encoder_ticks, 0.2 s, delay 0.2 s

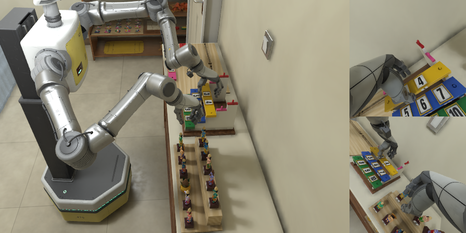R joints 43 70 -22 118 74 -78 23, 630 -338 235, 0 0 -100, 90 44 0, 28, tips 15 29 134, 25 73 135, 7 73 135, -11 74 131. L joints 98 24 -95 87 62 -70 98, 734 -80 158, 0 -1 -100, -100 -10 0, 56, tips 12 -14 134, 25 -86 136, 6 -86 135, -12 -87 131. Torso joints 671. Base. Camera 605 -1190 1045, -2 73 -68, 100 4 1
2536,2842,1800,3385,2895,1161,2305,28,15,29,134,25,73,135,7,73,135,-11,74,131,3159,2325,972,3032,2748,1251,3165,56,12,-14,134,25,-86,136,6,-86,135,-12,-87,131,671,0,0,2048

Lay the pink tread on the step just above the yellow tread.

2537,2842,1800,3385,2895,1160,2305,28,15,29,134,25,73,135,7,74,135,-11,74,131,3191,2477,984,3243,2759,1209,3207,55,12,-16,134,25,-86,136,6,-86,135,-12,-87,131,670,0,0,2048
